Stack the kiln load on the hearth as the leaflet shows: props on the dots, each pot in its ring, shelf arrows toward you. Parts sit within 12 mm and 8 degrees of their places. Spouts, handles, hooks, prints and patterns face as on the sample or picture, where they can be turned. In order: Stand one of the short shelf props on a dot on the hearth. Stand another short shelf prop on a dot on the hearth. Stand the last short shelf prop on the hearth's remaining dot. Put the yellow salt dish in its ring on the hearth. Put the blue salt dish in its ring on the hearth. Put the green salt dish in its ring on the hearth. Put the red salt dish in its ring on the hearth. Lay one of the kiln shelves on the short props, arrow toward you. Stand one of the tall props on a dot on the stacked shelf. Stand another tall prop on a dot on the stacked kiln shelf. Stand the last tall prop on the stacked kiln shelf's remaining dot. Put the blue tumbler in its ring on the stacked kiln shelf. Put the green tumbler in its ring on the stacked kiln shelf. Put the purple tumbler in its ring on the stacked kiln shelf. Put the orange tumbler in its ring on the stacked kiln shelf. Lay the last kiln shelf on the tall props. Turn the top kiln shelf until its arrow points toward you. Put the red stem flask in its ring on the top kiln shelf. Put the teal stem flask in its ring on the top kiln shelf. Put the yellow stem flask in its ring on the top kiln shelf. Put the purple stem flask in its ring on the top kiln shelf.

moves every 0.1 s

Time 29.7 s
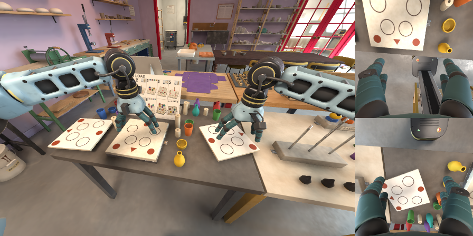C540 R551581319500600500400500510112t519434631i519566631m481566631r481434631e605537266 L460577326500600500600500491111t519566631i519434631m481434631r481566631e397534284

R500499499 L500499499
B502501502
B509503507
B518506515
B527510524
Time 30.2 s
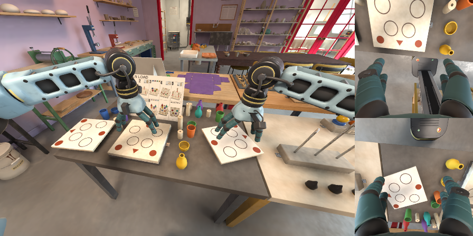C539 R551580320500600500400500510112t519434631i519566631m481566631r481434631e605537265 L460577327500600501600500491111t519566631i519434631m481434631r481566631e398534285

B535513531
B542516537
L498500499 B548518542
B552520546
B556522549
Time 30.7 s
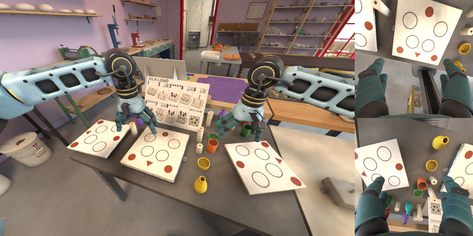C539 R551581320500600500400500510112t519434631i519566631m481566631r481434631e606537261 L460577327500600500600500491111t519566631i519434631m481434631r481566631e399534283

B557523550
B558523551
B557522550
B554521548
B550519544
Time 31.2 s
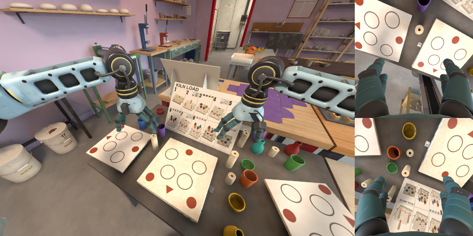C540 R551581319500600500400500510112t519434631i519566631m481566631r481434631e607536260 L460577326500600500600500491111t519566631i519434631m481434631r481566631e399534282

B545517540
R500499497 B539514534
B531512527
B522508520
B513505512
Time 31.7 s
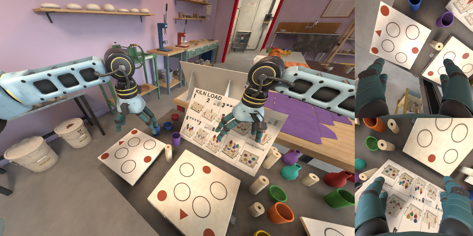C540 R552581318500600500400500510112t519434631i519566631m481566631r481434631e606536263 L460577326501600500600499491111t519566631i519434631m481434631r481566631e398534282

hold
hold
hold
hold
hold
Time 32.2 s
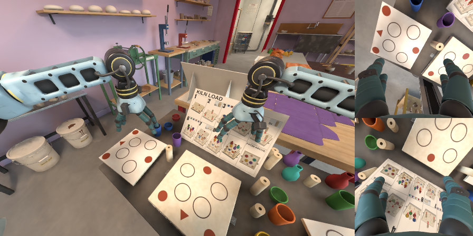C539 R551581319500600500400500510112t519434631i519566631m481566631r481434631e605537266 L460577326500600500600500491111t519566631i519434631m481434631r481566631e397534284

hold
hold
hold
hold
hold
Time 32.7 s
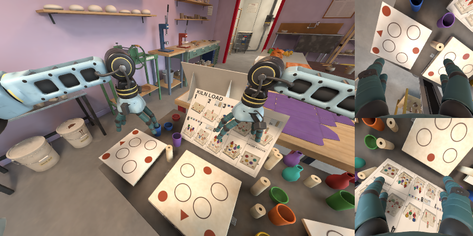C540 R551581319500600500400500510112t519434631i519566631m481566631r481434631e605537266 L460577326500600500600500491111t519566631i519434631m481434631r481566631e397534284

R506499496500496500500t500502500i500498500m500498500r500502500
R514500493501492500500t500512500i500488500m500488500r500512500
R524503488502486500500
R531507485502481500500t500511500i500489500m500489500r500511500
R535511483502478500500t500511499i500490499m500490499r500510499
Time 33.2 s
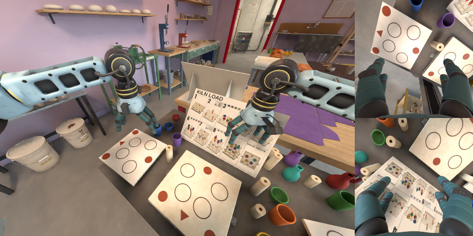C540 R559582316500600502400500494089t519448631i519553632m481553632r481447632e610539261 L460577326501600500600499491111t519566631i519434631m481434631r481566631e397534284

R536513482502476500500t500511500i500489500m500489500r500511500
R536514482502475500500t500511500i500489500m500489500r500511500
R536515483502474500500t500512500i500488500m500488500r500512500
R535515484502474500500t500512500i500489500m500489500r500511500
R534515485502474501500t500506500i500489500m500489500r500511500
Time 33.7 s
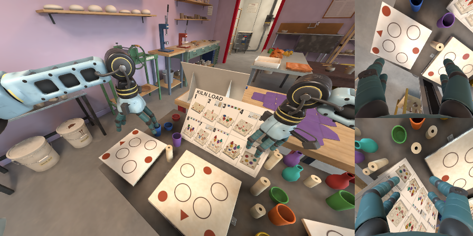C540 R573588310498600505408500460055t519466631i519537631m481537631r481463631e618546248 L460577326501600500600499491111t519566631i519434631m481434631r481566631e397534284

R534514486502475501500t500505500i500495500m500495500r500505500
R534514487502475501500t500503500i500495500m500495500r500505500
R535514488502475501500t500504499i500496499m500496499r500504499
R535513490502474501500t500508499i500488498m500488498r500512498
R535513492502474501500t500501500i500499500m500499500r500501500
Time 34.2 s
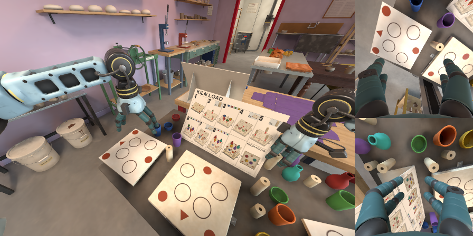C540 R587594305493600506428499431037t519473631i519527630m481527630r481473630e623551235 L460577327501600500600500491111t519566631i519434631m481434631r481566631e397534284

R535513495502474501500t500498500
R535512498502475501500
R536512501501475502500t500498500i500502500m500502500r500498500
R536510505501475502500
R535510509501474502500
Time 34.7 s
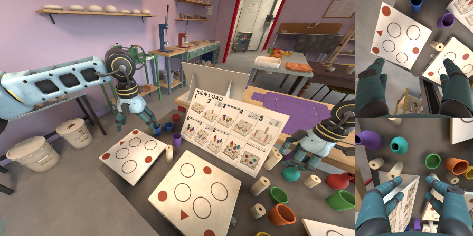C539 R601599305488599505456499410044t519470631i519530631m481530631r481470631e624554229 L460577327500600500600500491111t519566631i519434631m481434631r481566631e397534284

R533510513502474502500
R531510517502474502500
R528510522501474502500
R524510526501474501500e493493531
R518511531501474501500
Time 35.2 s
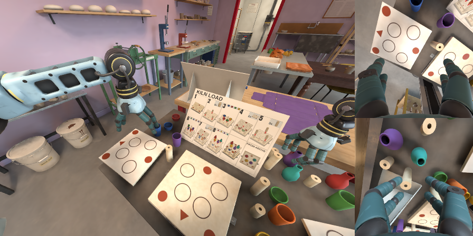C540 R613603313483599500491499400044t519470631i519530631m481530631r481470631e623554235 L460577327500600500600500491111t519566631i519434631m481434631r481566631e397534284

R512511535501475501500
R507512538501475502500
R503515538501475502500
R500521535500475502500
R499526529500476502500
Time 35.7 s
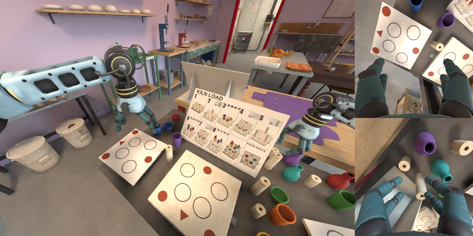C540 R616608326481598495523499403044t519470631i519530631m481530631r481470631e617552253 L460577326500600500600500491111t519566631i519434631m481434631r481566631e397534284

R498527520500481501500
R498524512501486500500
R498516505501492500500
R499508501
hold
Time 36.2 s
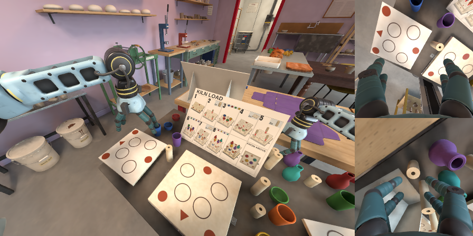C540 R616617332481598491541500409044t519470631i519530631m481530631r481470631e612555262 L460577326500600500600500491111t519566631i519434631m481434631r481566631e397534284

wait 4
R499499498
R498498498
hold
hold
hold
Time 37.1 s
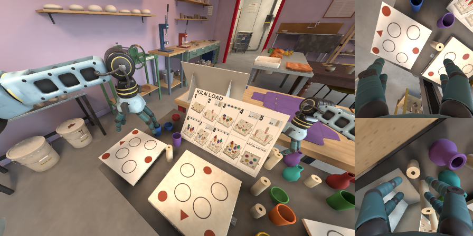C540 R616617332481598491541500409044t519470631i519530631m481530631r481470631e612555261 L460577326500600500600500491111t519566631i519434631m481434631r481566631e397534284

R499508499
R499517499
R499524498
R499525499
R499521498t500504500i500494499m500494499r500506499
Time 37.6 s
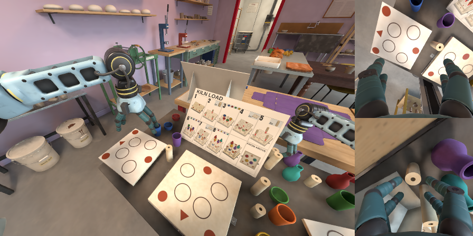C540 R616624332481598491541500409044t519470631i519530631m481530631r481470631e612558262 L460577326500600500600500491111t519566631i519434631m481434631r481566631e397534284

R500515499t500503500i500497500m500497500r500503500
R500509499t500505500i500492499m500492499r500508499
Rt500501500i500499500m500499500r500501500
R499501499i500501500m500501500r500499500
Rt500505501i500497501m500497501r500503501
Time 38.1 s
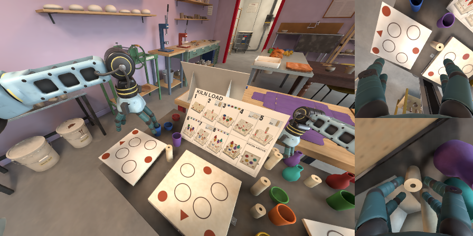C540 R616628332481598491541500409035t519474631i519525631m481525631r481475631e611559262 L460577326500600500600500491111t519566631i519434631m481434631r481566631e397534284

Rt500510501i500492501m500492501r500508501
Rt500502500i500497500m500497500r500503500
Rt500504497i500491497m500492497r500508497
Rt500509495i500483493m500486494r500514494
Rt500512495i500480492m500483493r500517493
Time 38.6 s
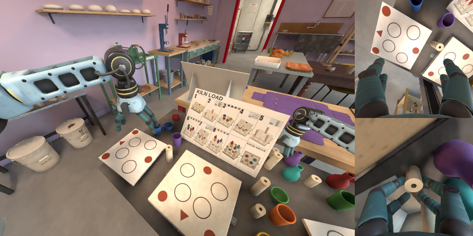C540 R616628332481598491541500409027t519478630i519521630m481512628r481488628e611559262 L460577326500600500600500491111t519566631i519434631m481434631r481566631e397534284

R499497499i500482493m500488495r500512495
R499488499t500514496i500479492m500492497r500508497
R500476497
R502461491
R504449481
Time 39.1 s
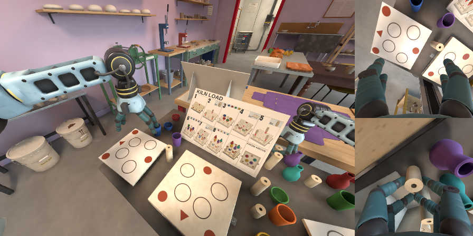C540 R616620330481598492541500409026t519479630i519521630m481506626r481494626e612557261 L460577326500600500600500491111t519566631i519434631m481434631r481566631e397534283

R507444469500504500500
R509446458500509500500
R504453452500513500500
R494461451499515500500
R476471457499516500500
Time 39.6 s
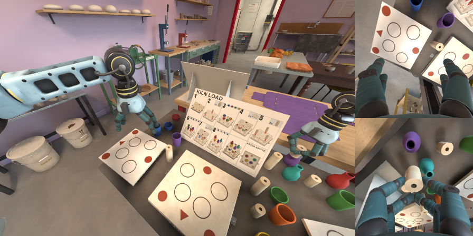C540 R618602316481598495530501405026t519479630i519521630m481506626r481494626e621552243 L460577326500600500600500491111t519566631i519434631m481434631r481566631e397534284

R459480465499518500500
R444488474499519501500
R434495481499521501500
R428500488499522501500
R426504493499522501500e499496504
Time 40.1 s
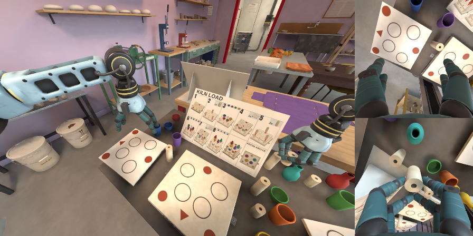C540 R595598306480598500501500400026t519479630i519521630m481506626r481494626e623553232 L460577327500600500600500491111t519566631i519434631m481434631r481566631e397534284

R425506496500522501500e497493513
R425507499500523501500
R425509501500523501500
R425511502500523501500
R426512504500522501500
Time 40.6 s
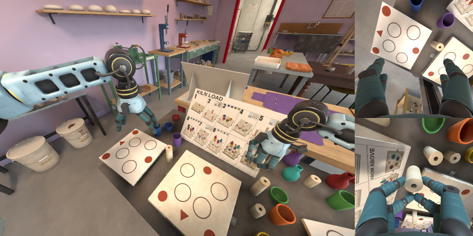C540 R566602307482598506470500405026t519479630i519521630m481506626r481494626e622551240 L460577327500600500600500491111t519566631i519434631m481434631r481566631e397534284

R426512505500521502500
R426512506500521502500
R426514506501520501500e471490553
R429515506501517501500
R435516505501513501500
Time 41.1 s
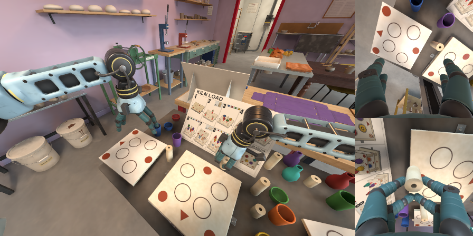C540 R538607310484598511446501416026t519479630i519521630m481506626r481494626e612548260 L460577326500600500600500491111t519566631i519434631m481434631r481566631e397534284

R450517503500508501500
R466517501
R481513500500502501500
hold
hold
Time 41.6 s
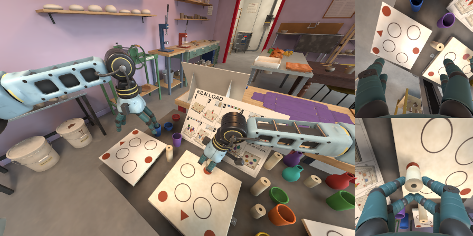C540 R527612311484598512441500419026t519479630i519521630m481506626r481494626e604548271 L460577326500600500600500491111t519566631i519434631m481434631r481566631e397534284

hold
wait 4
R501500500
hold
hold
hold
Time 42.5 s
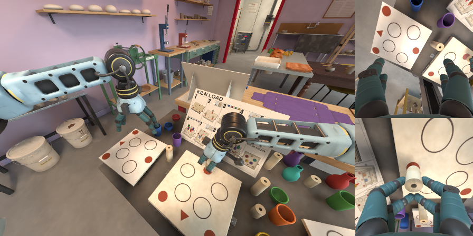C540 R527613311483598512441500419026t519479630i519521630m481506626r481494626e604548271 L460577326500600500600500491111t519566631i519434631m481434631r481566631e397534284

hold
R499506497
R498513497
R498517496
R499515498t500510498i500483495m500496499r500504499
R500510498t500503499i500494498m500499499r500501499
